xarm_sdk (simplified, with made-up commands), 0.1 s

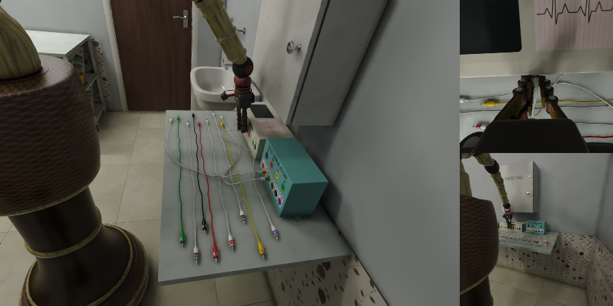R 775 -35 67, 15 -4 -99, -33 -94 -1, 11. Base. Camera 207 -769 604, 46 66 -60, 86 -50 11
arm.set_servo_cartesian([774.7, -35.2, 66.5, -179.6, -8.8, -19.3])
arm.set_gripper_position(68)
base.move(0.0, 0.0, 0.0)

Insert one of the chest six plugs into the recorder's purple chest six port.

arm.set_servo_cartesian([772.8, -34.1, 65.2, -179.6, -8.7, -19.2])
arm.set_gripper_position(0)
